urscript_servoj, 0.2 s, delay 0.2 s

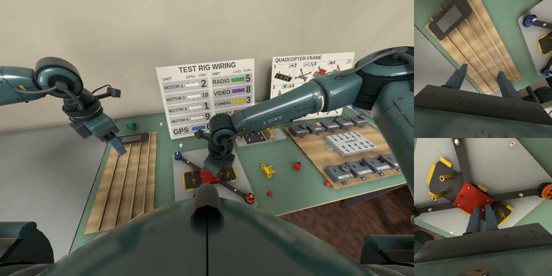R joints 99 19 -116 114 -91 66 -147, 348 -36 34, 0 0 -100, 87 -49 0, 12. L joints 117 68 -115 122 -82 85 16, 376 286 149, 1 0 -100, -58 -81 0, 68. Torso joints 372. Base. Head 0 48. Camera 108 0 478, 67 0 -74, 0 -100 0
servoj([1.7284, 0.3259, -2.0170, 1.9934, -1.5925, 1.1468, -2.5571]) # right
rq_move(227) # right
servoj([2.0396, 1.1800, -2.0050, 2.1290, -1.4277, 1.4774, 0.2833]) # left
rq_move(98) # left
set_torso([0.372])
set_base([0.000, 0.000, 0.0000])
set_head([0.0010, 0.8366])

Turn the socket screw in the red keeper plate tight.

servoj([1.7282, 0.3257, -2.0176, 1.9941, -1.5943, 1.1455, -2.2430]) # right
rq_move(255) # right
set_base([0.000, 0.000, -0.0003])
